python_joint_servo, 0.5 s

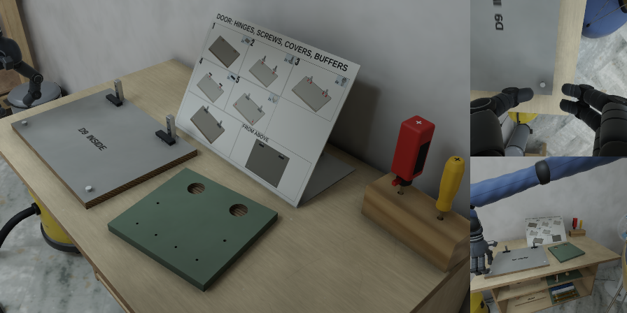R joints 86 -7 -110 77 -71 -1 24, 708 262 73, 2 -1 -100, -87 49 -2, 46, tips 0 -38 165, 15 31 161, -15 30 161. Torso joints 875. Base. Camera -70 -589 662, 76 28 -59, 33 -94 -1
arm.servo_j([1.500, -0.123, -1.918, 1.341, -1.232, -0.015, 0.421])
arm.gripper.move(0.046)
arm.move_thumb(0.000, -0.038, 0.165)
arm.move_index(0.015, 0.031, 0.161)
arm.move_middle(-0.015, 0.030, 0.161)
torso.move(0.875)
base.move(0.000, 0.000, 0.000)

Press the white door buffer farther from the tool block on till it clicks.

arm.servo_j([1.652, -0.123, -1.939, 1.424, -1.217, 0.116, 0.498])
arm.gripper.move(0.050)
arm.move_thumb(0.000, -0.037, 0.161)
arm.move_index(0.015, 0.036, 0.161)
arm.move_middle(-0.015, 0.035, 0.161)
torso.move(0.874)
